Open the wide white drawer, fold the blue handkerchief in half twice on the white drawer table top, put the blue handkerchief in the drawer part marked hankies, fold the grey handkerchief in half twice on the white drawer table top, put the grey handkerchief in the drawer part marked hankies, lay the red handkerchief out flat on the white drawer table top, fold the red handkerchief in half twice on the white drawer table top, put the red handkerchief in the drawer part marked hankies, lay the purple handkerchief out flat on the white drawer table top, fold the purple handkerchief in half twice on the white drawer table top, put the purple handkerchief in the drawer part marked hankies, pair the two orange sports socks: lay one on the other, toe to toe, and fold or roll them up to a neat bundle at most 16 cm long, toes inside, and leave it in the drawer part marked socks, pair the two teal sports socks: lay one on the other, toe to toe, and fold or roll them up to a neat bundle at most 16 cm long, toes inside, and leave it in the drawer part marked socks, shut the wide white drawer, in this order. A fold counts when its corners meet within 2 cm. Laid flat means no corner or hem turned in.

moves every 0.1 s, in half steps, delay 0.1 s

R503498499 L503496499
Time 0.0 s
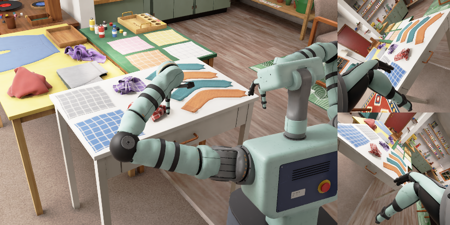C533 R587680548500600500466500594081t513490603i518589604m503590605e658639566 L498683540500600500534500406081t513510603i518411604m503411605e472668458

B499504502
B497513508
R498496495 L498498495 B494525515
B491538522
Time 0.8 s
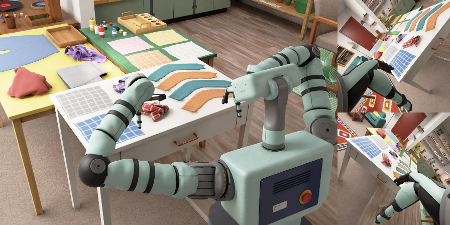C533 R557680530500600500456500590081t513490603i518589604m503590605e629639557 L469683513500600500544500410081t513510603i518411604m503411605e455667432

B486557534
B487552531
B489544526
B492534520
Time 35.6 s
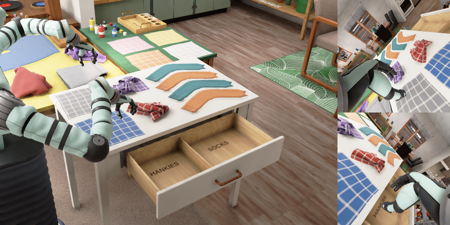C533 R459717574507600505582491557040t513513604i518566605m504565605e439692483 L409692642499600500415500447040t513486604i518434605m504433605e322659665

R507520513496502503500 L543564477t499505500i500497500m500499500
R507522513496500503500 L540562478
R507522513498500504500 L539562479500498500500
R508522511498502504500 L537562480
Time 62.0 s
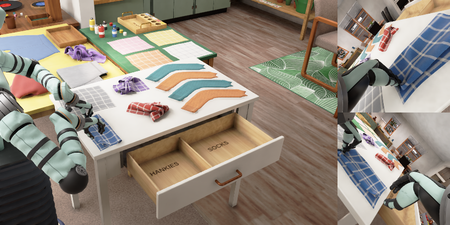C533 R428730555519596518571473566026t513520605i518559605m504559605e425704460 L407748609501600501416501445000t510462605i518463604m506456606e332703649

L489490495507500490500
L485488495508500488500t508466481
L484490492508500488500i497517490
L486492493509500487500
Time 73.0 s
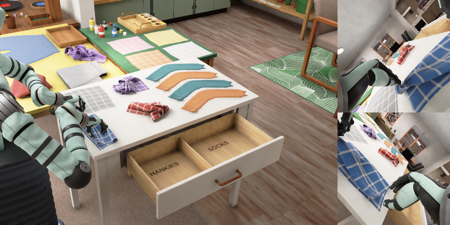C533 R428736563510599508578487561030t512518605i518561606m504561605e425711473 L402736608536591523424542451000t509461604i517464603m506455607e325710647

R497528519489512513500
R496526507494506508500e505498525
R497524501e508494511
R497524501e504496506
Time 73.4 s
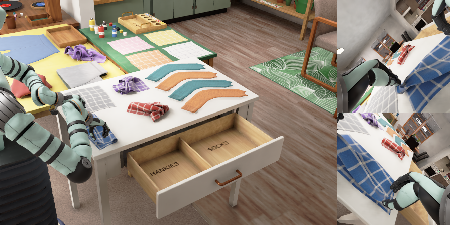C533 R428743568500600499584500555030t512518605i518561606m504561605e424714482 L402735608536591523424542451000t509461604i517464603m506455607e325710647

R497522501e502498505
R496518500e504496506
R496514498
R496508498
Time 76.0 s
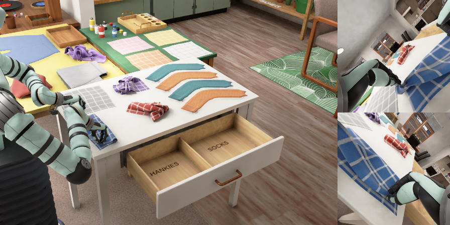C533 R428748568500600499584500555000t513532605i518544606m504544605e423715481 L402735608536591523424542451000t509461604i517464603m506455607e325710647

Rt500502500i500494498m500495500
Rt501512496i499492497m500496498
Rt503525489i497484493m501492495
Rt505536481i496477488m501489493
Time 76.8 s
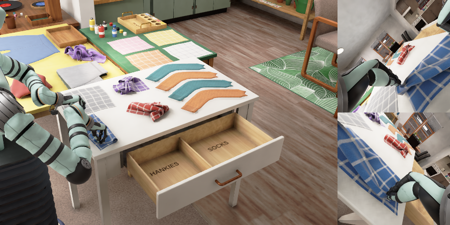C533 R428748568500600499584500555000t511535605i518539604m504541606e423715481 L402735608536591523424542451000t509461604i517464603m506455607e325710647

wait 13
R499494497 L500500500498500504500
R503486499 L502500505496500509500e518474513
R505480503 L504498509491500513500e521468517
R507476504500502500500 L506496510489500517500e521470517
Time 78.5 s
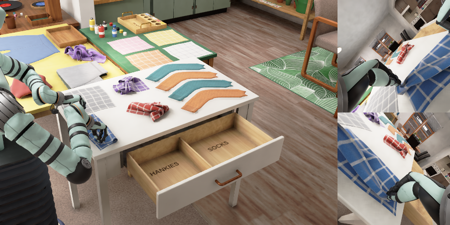C533 R429746568500600500584500555000t511535605i518539604m504541606e424714481 L403735608533592521423539450000t509461604i517464603m506455607e325708648

R509474504 L508496511489500517500e521470515
R512476504 L510496512490500515500
R513478504 L512496513493500514500
R515480505 L513496513494500513500
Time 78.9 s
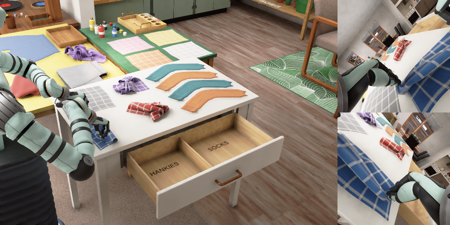C533 R432741569500600500584500554000t511535605i518539604m504541606e426712483 L405735611521597514419525447000t509461604i517464603m506455607e328704650

R517482506 L513496513492500512500
R516482508 L515494514492500512500
R520482510 L517494515492500512500
R520484510 L517494515492500512500
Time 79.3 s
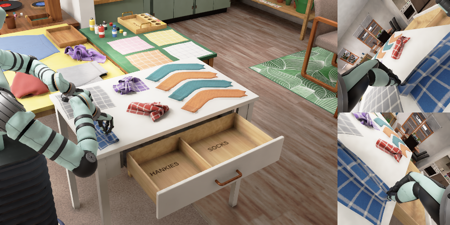C533 R437736571500600500584500554000t511535605i518539604m504541606e429709486 L409734615511599507417513446000t509460604i517464603m506454607e331698653

R522486509 L520494514492500512500
R524488510 L520494514493500510500
R519492507 L514494512496500509500
R512494504 L509496509496500507500
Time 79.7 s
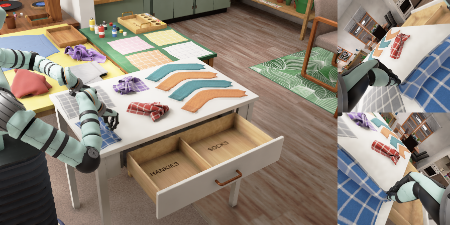C533 R442734574500600500584500554000t511535605i518539604m504541606e430707487 L413733618503600502416504446000t509460604i518464603m506454607e334695653

R504496500 L503498504
hold
hold
hold
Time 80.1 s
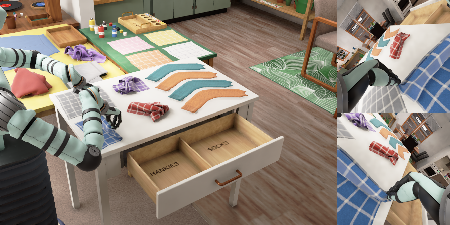C533 R444733575500600500584500554000t511535605i518539604m504541606e431706488 L415732620500600500416500446000t509460604i518463603m506454607e335693654

R507502504 L506500505
R520500510 L518500513
R531498513 L526498520
R535496515 L529496523
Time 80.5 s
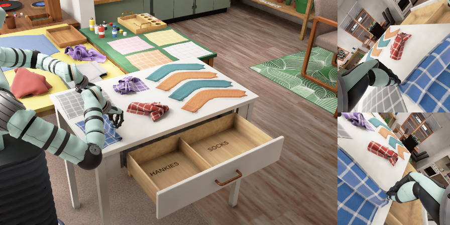C533 R447733577500600500584500554000t511535605i518539604m504541606e432705489 L418732622500600500416500446000t509460604i518463603m506454607e336693653

R531496513 L525494521
R526494511501500498500 L519494516
R520494505 L513494513
R514494503 L509492509
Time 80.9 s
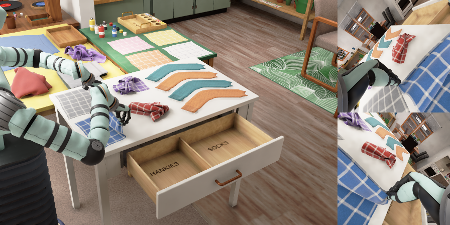C533 R454732580500600500584500554000t511535605i518539604m504541606e433703492 L424731626500600500416500446000t509460604i518463604m506454607e338691653

R509492500501498498500 L502492505
R502492496502498496500 L495492502504502497500e509492500
R494490490503498495500 L487490496505504494500
R487486485504496491500e504492491 L480488490506504492500
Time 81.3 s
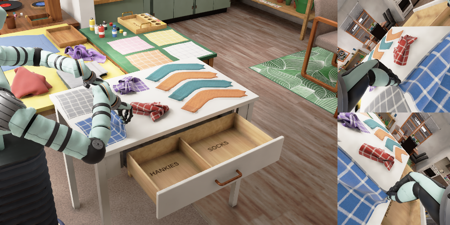C533 R456730581501600501584498555000t511535605i518539604m504541606e434702493 L425729627502600501416502446000t509460604i518463604m506454608e339690653

R483482480504494491500 L472486484506504492500
R479484479504494491500 L468486479506506492500
R478486478504496491500 L466488479506506492500
R477490475504496491500 L465492480506504492500
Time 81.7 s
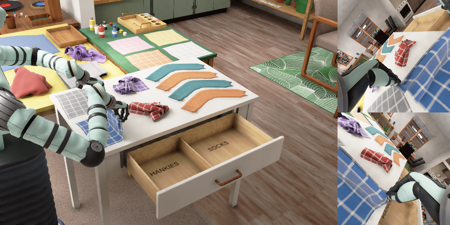C533 R452726578507600506581490558000t511535605i518539604m504541606e434701488 L421725623509600504414509450000t509460604i518463604m506454608e336690655

R478496478504496491500 L465498480505506494500
R478500478504496491500 L467500481506506492500
R478504478506494492500 L469504482506504492500
R478508478506494492500 L469508482506504492500
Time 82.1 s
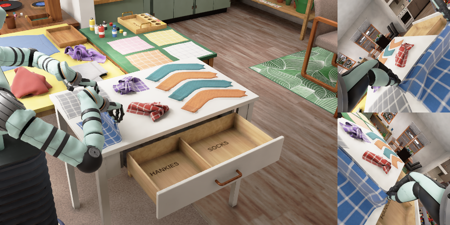C533 R447725575513599511578483560000t511535605i518538604m504541606e433703483 L415724619515599507413517453000t509460604i518463604m506454608e332692656

R476510477505496489500 L467512481507506490500
R476510477505496489500 L467514481507506490500
R476512477507494490500 L468514484507506490500
R476516477506494492500 L468516484507506490500
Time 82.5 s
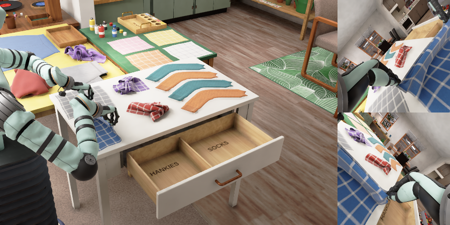C533 R443726571519597517575474561000t511535605i518538604m504541606e430706477 L409726615523597510413525457000t509460604i518462604m506454608e327696655

R476518477505496489500 L469518482507504490500
R478518478505496489500 L470518483506504492500e486506502
R479518479505494489500 L471518486506506492500
R479518479507494490500 L471520486507506490500
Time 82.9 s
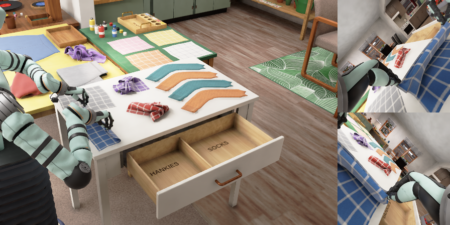C533 R438729567524594523570466563000t511535605i518539604m504541606e426709470 L404729611531594513414533461000t509460604i518462604m506454608e322700654

R481520479506496492500 L473520487507506490500
R482520482504496493500 L475520488504504491500
R482522482504496493500e499492484 L477524488504504493500
R485526481506496492500 L477526488505506494500
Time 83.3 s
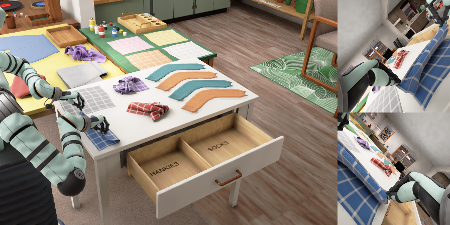C533 R434733565528592528566460563000t511535605i518539604m504541606e422711464 L400733609538591515416541465000t509460604i518462604m506454608e317704653

R485528481506494492500 L477526488505506494500
R484530483504494493500 L478528491504504493500
R487530482504496493500 L478530491504504491500e494496504
R488530483505496494500 L479532492504504491500
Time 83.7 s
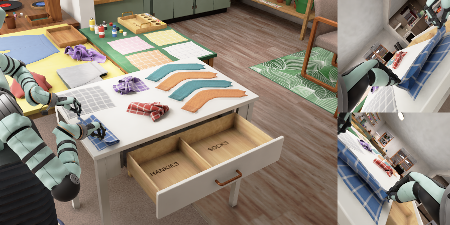C533 R431738562532589534562454563000t511535605i518539604m504541606e418712459 L397738606543589515417546469000t509460604i518462604m506454608e313706652

R491526487503496495500 L483526494504504496500
R495520488503498495500 L487518496504504497500
R496512491 L491510500
hold
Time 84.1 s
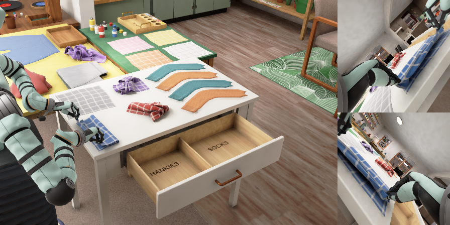C533 R429743561534586537559450563000t511535605i518539604m504541606e415713455 L395743605547587516418550472000t509460604i518461604m506454608e311707651

hold
hold
R505494498496502500500 L498494504501498503500
R510484503494504504500 L504484506499496506500
R513476506493506505500 L511474510498496508500
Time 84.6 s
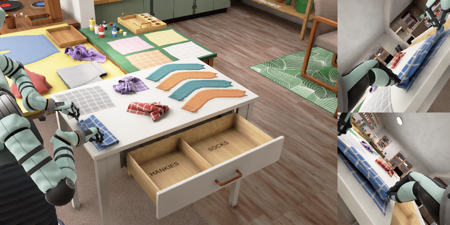C533 R430742561533587536561451563000t511535605i518539604m504541606e416713456 L396742605546587516418549470000t509460604i518461604m506454608e311707651

R518470509490506506500e535486538 L516470513497494510500
R520470510489506508500e539484542 L518470513496492512500
R521472512489508508500e534488544 L518472513498494513500
R521476512489508508500 L521474515498494513500
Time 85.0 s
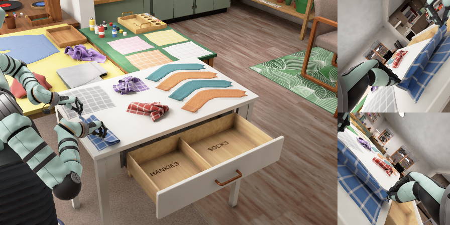C533 R433736563530591530566458563000t511536605i518539604m504541606e420712461 L399736608539591515416542466000t509459604i518461604m506454608e315706652

R521478512489508508500 L523478516496492512500
R522484513490506506500i496480488 L523484516496492512500e538476508
R524486514490506506500 L525486517496494512500
R526488515492506507500 L526488520496494509500
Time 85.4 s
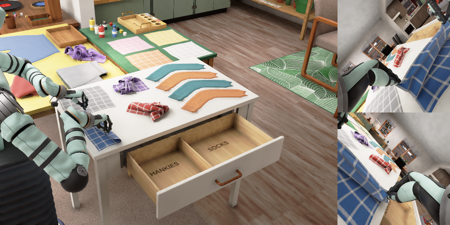C533 R438732567525594522571467562000t511536605i518539605m504541606e424711469 L405732611530594514415533460000t509459604i518462604m506454608e322703652

R528490516492506507500 L528490521496494509500
R529492519491506509500 L530490521495494511500
R530492517493506510500 L530490521495496511500
R530492517494506508500 L530492521497496510500
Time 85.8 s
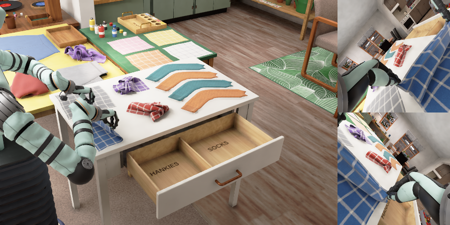C533 R444730571520597515576475560000t512536605i518539605m504541606e427709476 L412730615522597511414525455000t509459604i518462604m506454608e328700652

R530492517492506507500 L530494521497494510500e538474501
R530496517492506507500 L530496521496494509500
R530498517494506508500e521478539 L530498521496494509500
R528500516494504508500 L528502521496496509500
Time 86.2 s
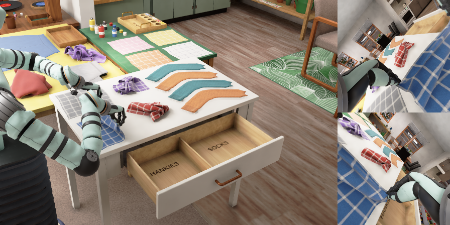C533 R451728575514599509580484558000t512536605i518539605m504540606e430707483 L419728620515599508415517451000t509459604i518461604m506454608e334695653

R529504514495504506500 L527506518496498507500
R529510514495504506500 L527510518496498507500
R526516515495502506500 L526516520496498507500
R526520515495502506500 L526520520496498507500
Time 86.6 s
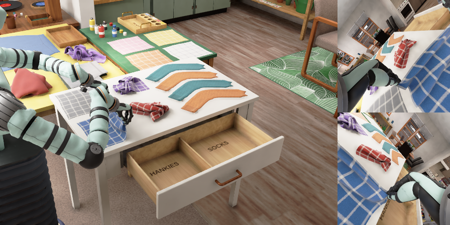C533 R458730579508600505582491556000t512536605i518540605m504540606e433703489 L426729625508600505415509448000t509459604i518461604m506453608e339693652

R525524512495502506500 L525524517496498507500
R523526512495502506500 L523524516496498507500
R523524512496502504500 L521526517497498505500
R521524511498502504500 L519526516498498504500
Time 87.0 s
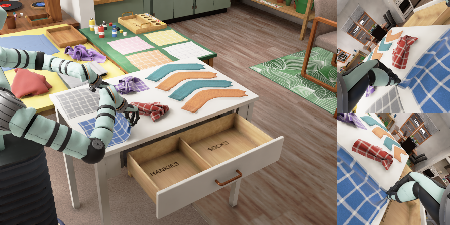C533 R463735583502600500583498555000t512536605i518540605m504540606e434702494 L433734629502600501415502447000t509459604i518461604m506453608e343693650

R520526510 L518526513
R519528507 L516528513502500501500
R517530506 L516530513
R515532505498500499500 L514532512
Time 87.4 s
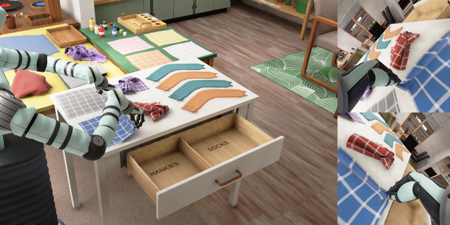C533 R469740586500600500584500554000t512536605i518540605m504540606e433702498 L438740632500600500416500446000t509459604i518461604m506453608e346694647

R515534505 L513534511
R510528503 L508528506
R504518500 L502520505
R502510496 L497510501
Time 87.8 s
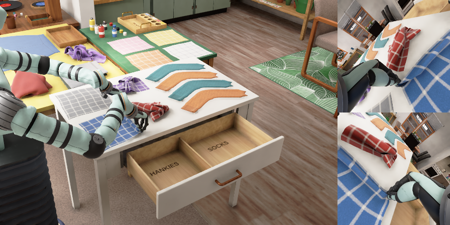C533 R472747588500600499584500554000t512536605i518540605m504540606e432703501 L442747634500600500416500446000t508458604i518461604m506453608e349696644

hold
L494502499
hold
R495498497500500500500 L495498497500500500500
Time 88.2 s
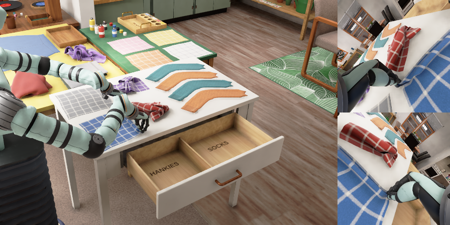C533 R473748589500600499584500554000t512536605i518540605m504540606e432703501 L443747635500600500416500446000t508458603i518462604m506452608e349696644

hold
hold
hold
R495498497500500500500 L495498497500500500500
hold
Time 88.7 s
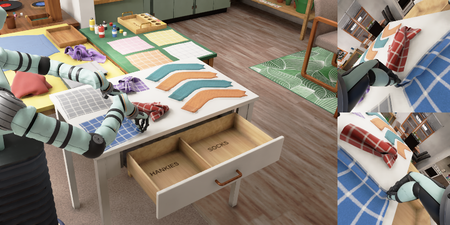C533 R473747589500600500584500554000t512536605i518540605m504540606e432703501 L443747634500600500416500446000t508458603i518462604m506452608e349696644

R496500496
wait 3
Rt505529484i497482490m501490494 Lt508473486i497516491m498515492
Rt503513494i499495497m500501498 Lt506489495i499501499m498506495
Rt501491499i500513501m500514500 Lt505512501i500486501m498494497
Rt501482500i500518501m500517500 Lt505521502i500481502m498491497
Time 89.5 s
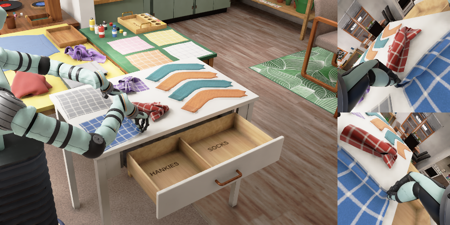C533 R473747589500600500584500555000t512536604i519541605m503542605e432703501 L443747634500600500416500446000t508458603i518460605m505451608e349696644

Rt502479500i499518500m501515499 Lt506523501i500479501m498487498
Rt501486501i499513500m500511500 Lt502519500i500486500m499491499
Rt500495500i499505499m500505500 Lt500509499i500494499
Ri500501500 Lt499503500i500499500
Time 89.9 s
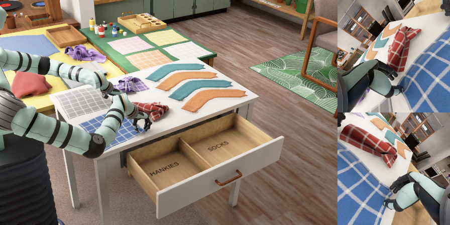C533 R473747589500600500584500554031t513517604i518561605m503560605e432703501 L443747635500600500416500446031t513482604i518439605m503439605e349696644

hold
hold
Lm500501501
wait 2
R496490496t500499500i500502500m500502500 L495492497502500501500t500502500i500498500m500498500
R496480494 L492482498
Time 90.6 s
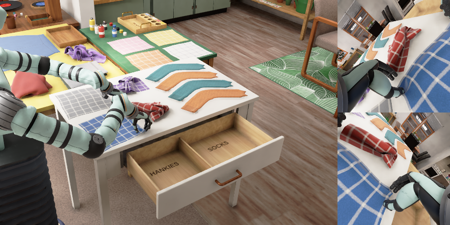C533 R473747589500600500584500555030t513517604i518560605m503561605e432703501 L443747634500600500416500446031t513482605i518439606m503439606e349696644

R496474491 L490474497
R490472488t500499500 L488472492
R483480489 L484480487
R480490486 L480490486
